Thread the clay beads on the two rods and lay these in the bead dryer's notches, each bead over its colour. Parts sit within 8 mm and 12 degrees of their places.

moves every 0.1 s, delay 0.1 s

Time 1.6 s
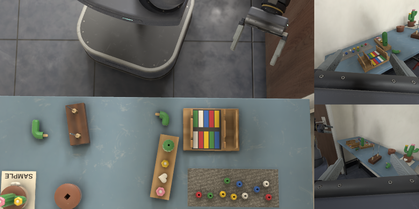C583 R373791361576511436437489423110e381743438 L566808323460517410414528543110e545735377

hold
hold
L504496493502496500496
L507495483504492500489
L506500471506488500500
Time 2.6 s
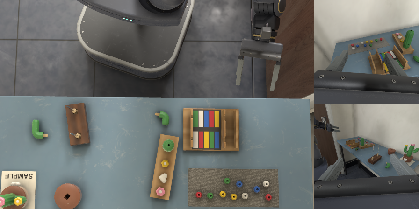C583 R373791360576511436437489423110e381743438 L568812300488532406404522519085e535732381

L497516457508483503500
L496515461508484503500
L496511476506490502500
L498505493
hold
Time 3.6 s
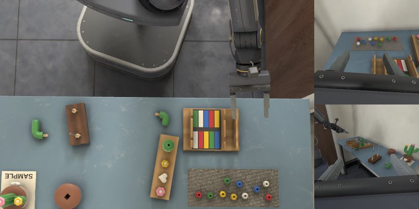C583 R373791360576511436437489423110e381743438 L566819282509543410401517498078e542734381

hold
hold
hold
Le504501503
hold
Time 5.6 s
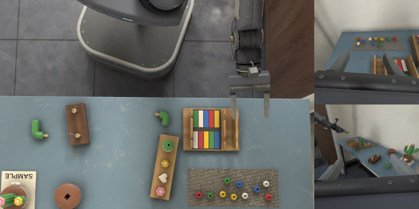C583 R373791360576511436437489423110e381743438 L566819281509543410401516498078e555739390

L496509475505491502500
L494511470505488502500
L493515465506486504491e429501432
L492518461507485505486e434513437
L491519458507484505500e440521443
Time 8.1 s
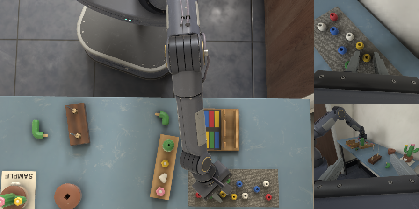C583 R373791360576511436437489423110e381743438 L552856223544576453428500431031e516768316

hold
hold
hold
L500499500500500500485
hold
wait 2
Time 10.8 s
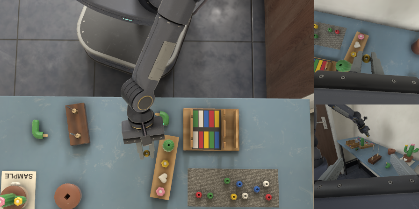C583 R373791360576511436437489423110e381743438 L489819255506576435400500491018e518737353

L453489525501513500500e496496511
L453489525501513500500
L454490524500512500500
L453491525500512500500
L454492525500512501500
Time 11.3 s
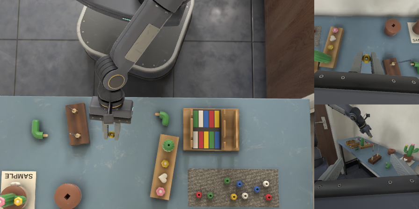C583 R373791360576511436437489423110e381743438 L464814269492576436401501514018e517735358

L453492525500513501500
L453493525500513500500
L453494525500512500500
L459497523500511500500
L468498518500509501500
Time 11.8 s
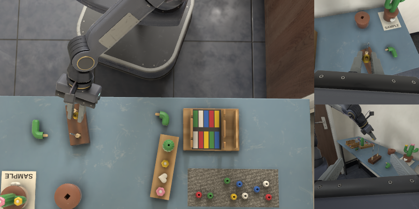C583 R372791360576511436437489423110e381743438 L439811282477576440407500536018e512735359

L481500511500506501500
L491499505
L499499501
hold
hold
hold
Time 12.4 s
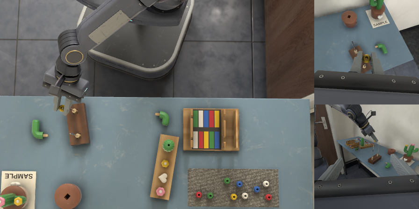C583 R372791360576511436437489423110e381743438 L431811286473576442409500542018e509736358

L502499501
L503499501
hold
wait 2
L503500504
L504503508
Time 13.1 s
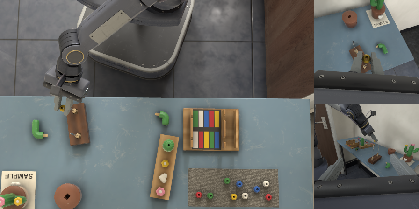C583 R372791360576511436437489423110e381743438 L432811286473576442409500542018e509735359

L503506508
L502509505
L502510502e493500502
L501509501
L501508501
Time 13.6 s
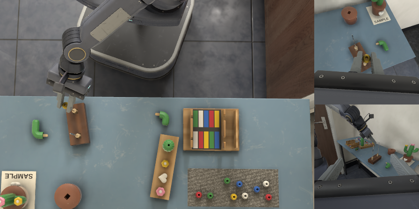C583 R372791360576511436437489423110e381743438 L433815289473576441409500542018e509735360

L501507501
L502509501
L501511500
L501516500
L501521501
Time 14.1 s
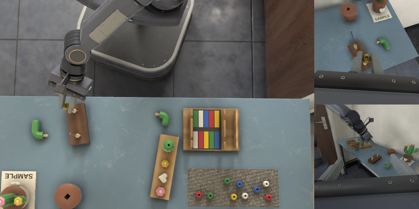C583 R372791360576511436437489423110e381743438 L433820289473576442409500542018e506735360

L502528501
L501533501
L501535501
L501534501
L501527501
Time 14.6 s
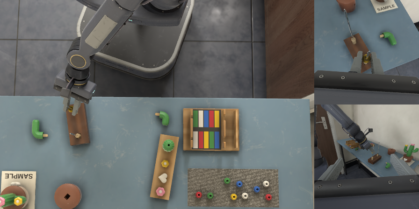C583 R372791360576511436437489423110e381743438 L433837289473576442409500542018e495738359

L502519501500500500512
L502509501
hold
hold
hold
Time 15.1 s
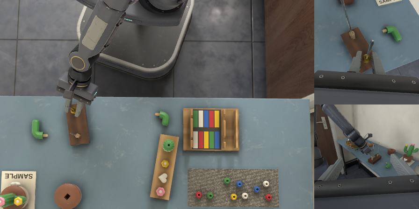C583 R372791360576511436437489423110e381743438 L433844289473576442409500542029e486741360

hold
hold
hold
L506488505499498500500
L512475510499497501500
L522465512498496501500e537483515
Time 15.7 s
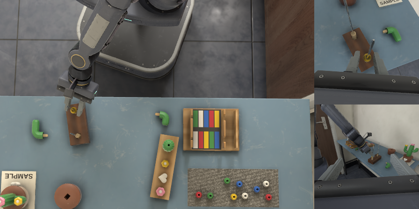C583 R372791360576511436437489423110e381743438 L434841290474576441409500541030e488740361

L532462509498495501500e544483517
L540464503498494501500
L546469496498494501500
L548477491498494500500
L550481488498494500500
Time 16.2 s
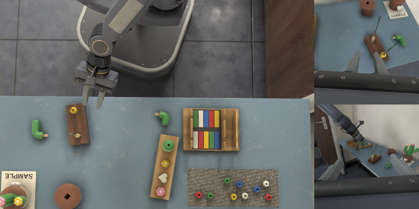C583 R372791360576511436437489423110e381743438 L453823291478573436405499532030e512732368

L551485485498494500500
L552488483498494501500
L553490481497494501500
L551493480497494500500
L551496480498494500500
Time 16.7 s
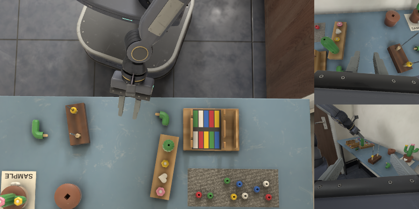C583 R373791360576511436437489423110e381743438 L480816282484570431402500522030e532733372

L552498479498494500500
L552499478497494500500
L550501477497494500500
L549502477497494500500
L550504477498494500500
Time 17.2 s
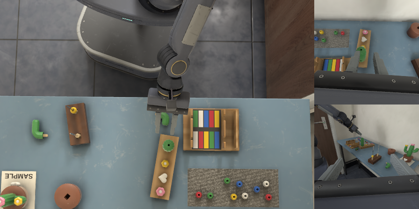C583 R373791360576511436437489423110e381743438 L507816270492567426401500511030e538734373

L551505477498494500500
L550507476497494500500
L547508477497494500500
L545508478498494500500
L546509477498494500500
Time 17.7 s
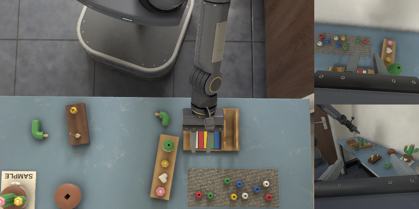C583 R373791360576511436437489423110e381743438 L532821257500564423400500500030e535735365

L549511476497494500500
L549514476497494500500
L549515476498494500500e521519475
L548516476498494500500e524521475
L549518476497494500500e521523474
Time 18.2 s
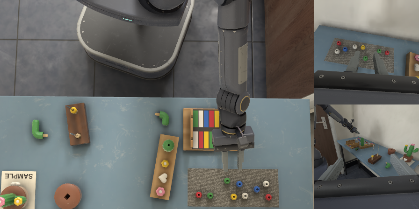C583 R373791360576511436437489423110e381743438 L556828243508561421401500490030e542742352

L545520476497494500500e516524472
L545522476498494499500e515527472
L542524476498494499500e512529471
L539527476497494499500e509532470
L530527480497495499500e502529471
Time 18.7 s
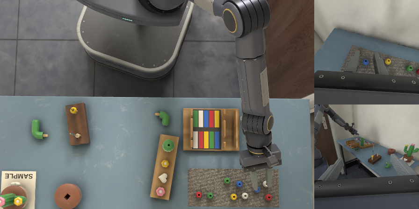C583 R373791360576511436437489423110e381743438 L579840230517558420402500479030e552756337

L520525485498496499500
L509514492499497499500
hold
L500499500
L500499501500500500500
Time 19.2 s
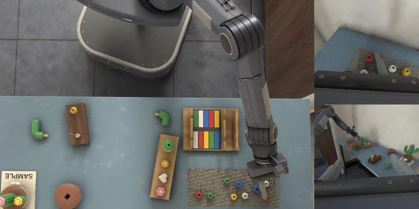C583 R373791360576511436437489423110e381743438 L586849224522556420403500474030e552766327

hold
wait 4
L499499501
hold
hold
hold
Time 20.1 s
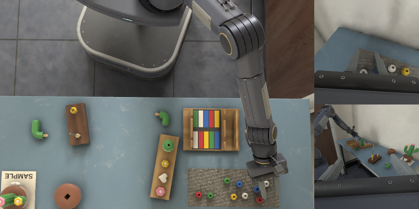C583 R373791360576511436437489423110e381743438 L586849224522556420403500474030e551766327

L498492505500503500500
L494487507500506501500
L488489502500508501500
L481496494500510500500
L484503491500510500500
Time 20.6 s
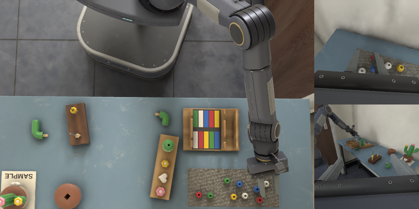C583 R373791360576511436437489423110e381743438 L583845225515556419402499481030e559765333

L491510492500508500500
L499507496
L498503498
hold
hold
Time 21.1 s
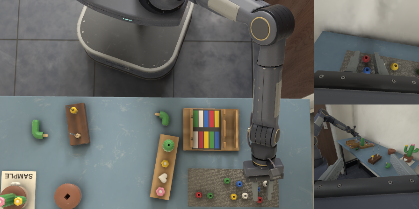C583 R373791360576511436437489423110e381743438 L579848221507556418400500492030e572774336

L501508498499501500500
L501516494
L501518493
L500514494
L501510497
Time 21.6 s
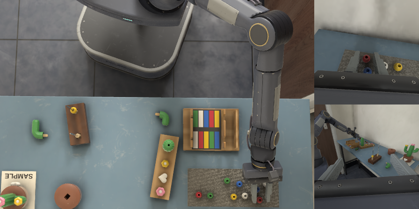C583 R373791360576511436437489423110e381743438 L579854219506556417400500493030e572778333

L500505498
hold
hold
hold
L500499501500500500485
hold
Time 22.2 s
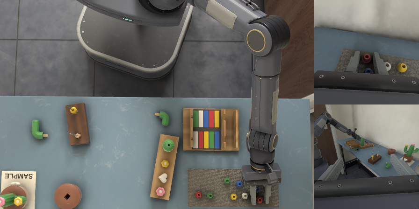C583 R373791360576511436437489423110e381743438 L579857218506556417400500493030e571780331

hold
hold
hold
hold
L498493501500501500500
L495481503500502500496
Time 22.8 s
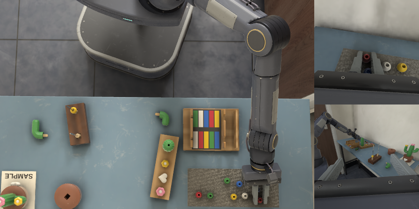C583 R373791360576511436437489423110e381743438 L579857218506556417400500493018e571780331

L487470508500503500500
L475463513499505500500
L464465517500506500500
L459469519500506501500
L455474521500506501500
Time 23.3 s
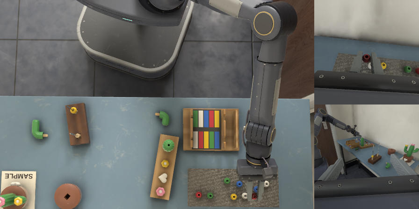C583 R373791360576511436437489423110e381743438 L570843223500555417400500500018e573772340

L453477522500506500500e460457507
L453479523500506500500e455459507
L453481523500506500500e459465510
L454483523500506500500e466472512
L454485523501506500500
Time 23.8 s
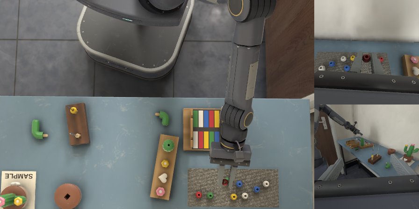C583 R373791360576511436437489423110e381743438 L545830234491555417401499511018e553750345

L452485523500506500500
L453486523500506500500
L452487523500506500500
L451488524500506500500
L450488524500506500500
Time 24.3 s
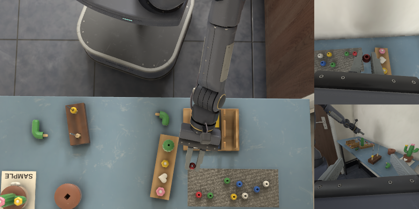C583 R373791360576511436437489423110e381743438 L521823246482555419402499521018e540740354

L452488523500506500500
L452489522500506500500
L452490522500506500500
L451490523500506500500
L451490524500506500500e469493518
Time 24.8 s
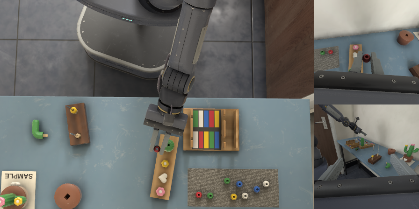C583 R373791360576511436437489423110e381743438 L495817259474555421405499531018e528734362

L451491524500506500500e467494519
L451490524500506500500e467495520
L452491523500506500500e469497520
L451492524499506500500
L452493524499506500500
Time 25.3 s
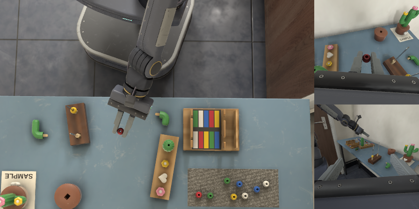C583 R373791360576511436437489423110e381743438 L469813271466556424409499541018e511731373

L451493524500507500500
L451494524500507500500
L452496524500506500500
L457497522500505501500
L466498517500504501500
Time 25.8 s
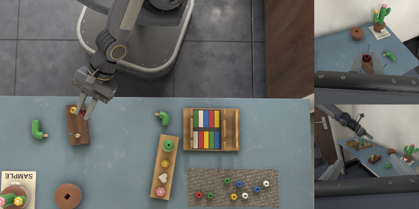C583 R372791360576511436437489423110e381743438 L443810284458555428414500551018e499732382

L477499512500503500500
L491499505500502500500
L499500502
hold
hold
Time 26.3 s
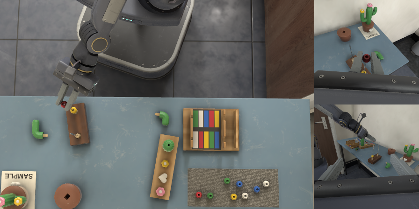C583 R372791360576511436437489423110e381743438 L432810289454555431416500555018e494733385

hold
L502499500
L503499500
L503499500
hold
hold
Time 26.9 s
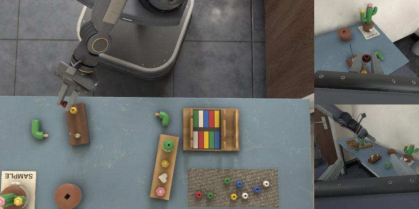C583 R372791360576511436437489423110e381743438 L433810289454555431417500555018e495733385

L501506500
L500513500
L500514500
L501510501
L502508501e487505504
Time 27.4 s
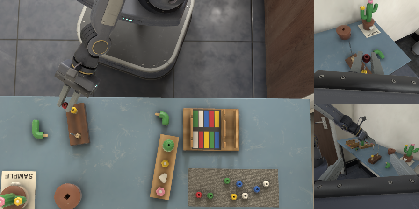C583 R372791360576511436437489423110e381743438 L432815289454555431416500555018e490734384

L502507501
L501508501
L501511500
L501518500e472512504
L501527501e463518504
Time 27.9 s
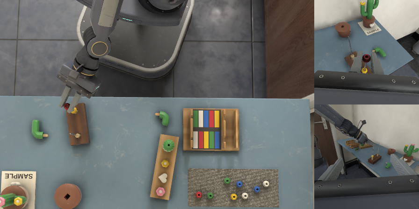C583 R373791360576511436437489423110e381743438 L432820289454555431416500555018e484737386

L501534501e456526503
L502537500e453533503
L502532500e460531502
L502523501500500500513
L501513501
